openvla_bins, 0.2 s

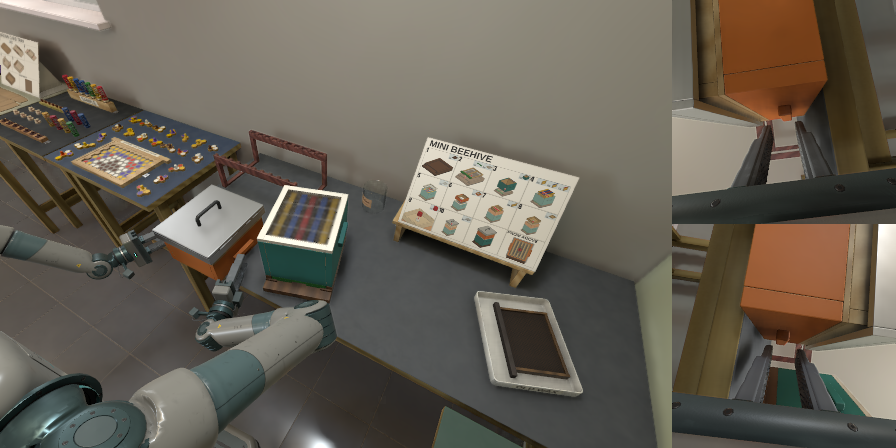R -316 127 1073, 10 -70 70, 1 -71 -71, 34. L -580 24 1171, 77 -44 45, -1 71 71, 33. Base. Camera 902, 1 -71 -71

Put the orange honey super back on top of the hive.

124 117 140 128 128 128 67 142 125 133 128 128 128 66 128 128 128
